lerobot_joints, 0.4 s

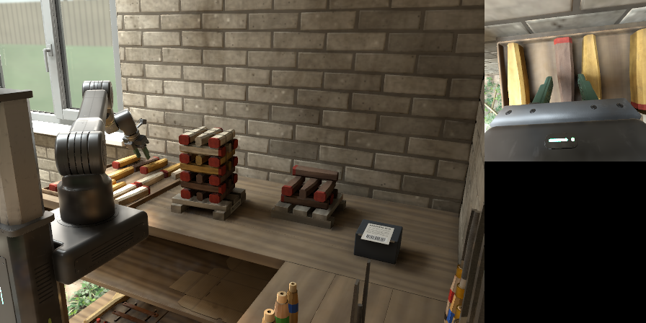R joints -40 83 28 -23 48 51, 781 436 69, 48 1 -88, 2 -100 0, 47. Torso joints 517. Base. Camera -689 -893 625, 84 45 -29, 48 -88 1
{"j1.pos": -39.8, "j2.pos": 83.0, "j3.pos": 28.0, "j4.pos": -23.4, "j5.pos": 48.4, "j6.pos": 51.3, "grip.pos": 43, "t1.pos": 517.3, "forward.pos": 0.0, "left.pos": 0.0, "turn_left.pos": 0.0}

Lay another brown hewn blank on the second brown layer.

{"j1.pos": -39.5, "j2.pos": 84.5, "j3.pos": 26.2, "j4.pos": -23.2, "j5.pos": 48.7, "j6.pos": 50.8, "grip.pos": 43, "t1.pos": 517.1, "forward.pos": 0.1, "left.pos": 0.1, "turn_left.pos": 0.0}
